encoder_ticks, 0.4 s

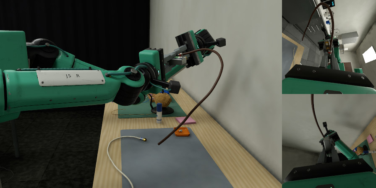R joints 92 -7 -96 66 41 26 144, 588 368 347, -6 98 18, 0 18 -98, 16. L joints 46 51 -2 82 130 -98 18, 579 407 354, 7 -98 -16, -34 -18 92, 10. Torso joints 572. Camera 991 -253 441, -62 74 -26, 77 64 0
3094,1974,958,2802,2512,2343,3685,16,2575,2623,2027,2976,3530,933,2251,10,572

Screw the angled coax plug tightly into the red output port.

3092,1974,961,2803,2512,2340,3681,0,2572,2627,2026,2979,3531,939,2266,25,572
